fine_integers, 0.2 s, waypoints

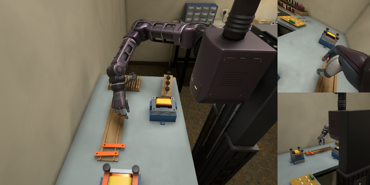R 382 0 113, -29 5 -96, 5 100 4, 16, tips 12 19 104, 13 60 105, 5 36 62, -8 34 56, -18 34 49. Base. Camera 309 476 662, 3 -75 -66, -100 -5 1
38206,-7,11291,-669,-28452,-623,1649,1229,1887,10440,1293,5971,10492,480,3622,6242,-831,3368,5558,-1842,3363,4910,0,0,0

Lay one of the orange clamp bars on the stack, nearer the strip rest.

41935,4523,10455,-939,-28936,-609,1645,1249,1922,10440,1239,5969,10488,471,3623,6252,-834,3361,5558,-1811,3367,4831,-8,-21,1
